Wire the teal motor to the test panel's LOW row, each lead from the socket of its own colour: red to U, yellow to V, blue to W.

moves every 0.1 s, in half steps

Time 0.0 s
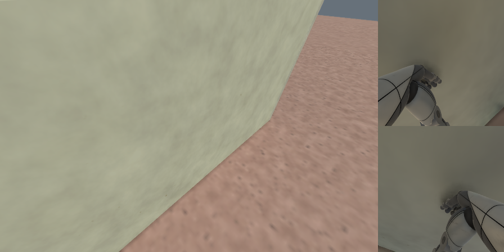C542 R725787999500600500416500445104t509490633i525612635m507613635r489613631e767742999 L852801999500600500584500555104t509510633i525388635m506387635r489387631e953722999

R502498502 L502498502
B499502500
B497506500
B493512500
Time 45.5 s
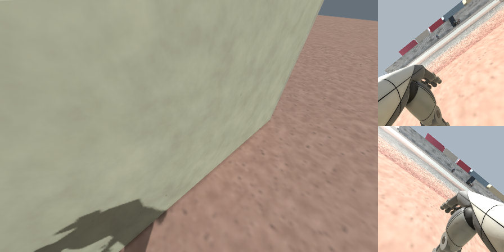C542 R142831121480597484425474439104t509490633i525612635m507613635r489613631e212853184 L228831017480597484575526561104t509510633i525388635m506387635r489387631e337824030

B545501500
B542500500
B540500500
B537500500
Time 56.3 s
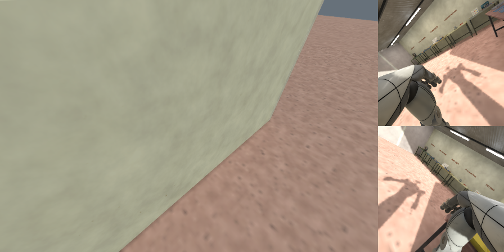C542 R132830421508597525529474592104t509490633i525612635m507613635r489613631e107853332 L003831462508597524471526408104t509510633i525388635m506387635r489387631e000824394

B550518489
B553519489
B556520489
B559521488
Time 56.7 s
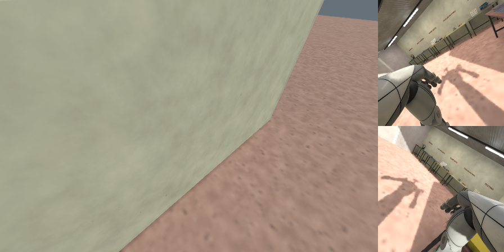C542 R135830442509597524533474591104t509490633i525612635m507613635r489613631e107853353 L008830488509597524467526409104t509510633i525388635m506387635r489387631e000824420

B561522487
B562523487
B564523486
B566523486
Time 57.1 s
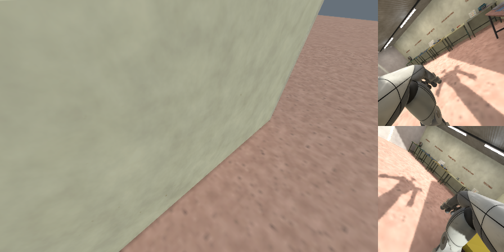C542 R139830466510597524536474590104t509490633i525612635m507613635r489613631e108853377 L014831516510597524464526410104t509510633i525388635m506387635r489387631e000824452

B567524486
B569524486
B570525485
B570525485
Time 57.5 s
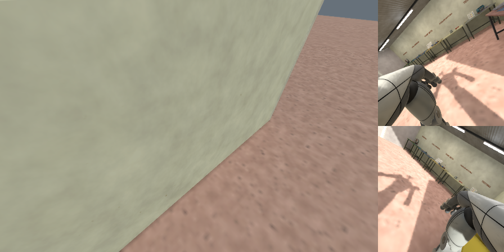C542 R144830487511597523539474588104t509490633i525612635m507613635r489613631e110853403 L020831542510597523461526412104t509510633i525388635m506387635r489387631e000824486

B570525485
B571525485
B572525485
B571525485
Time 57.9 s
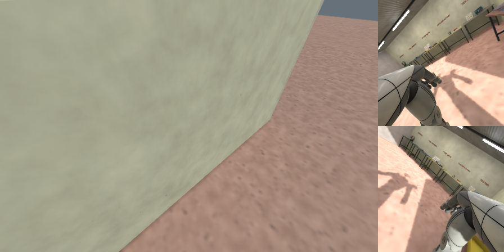C542 R151830513512597523543474586104t509490633i525612635m507613635r489613631e113853431 L030830573511597523457526413104t509510633i525388635m506387635r489387631e000824521

B570525485
B570525485
B570525485
B568524486
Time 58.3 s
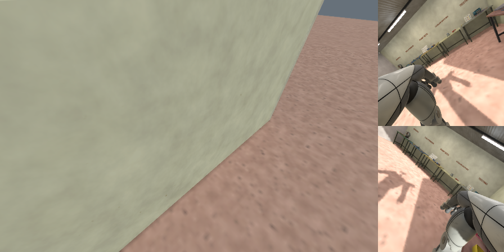C542 R158830539513597522547474585104t509490633i525612635m507613635r489613631e117853458 L040831604512597522453526415104t509510633i525388635m506387635r489387631e000824555

B567524486
B565523486
B565523486
B562522487
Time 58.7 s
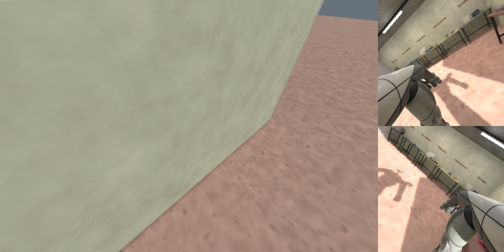C542 R168830565514597522551474582104t509490633i525612635m507613635r489613631e122853483 L053831636513597522449526418104t509510633i525388635m506387635r489387631e000824587

B560522488
B558521488
B556520488
B553519489
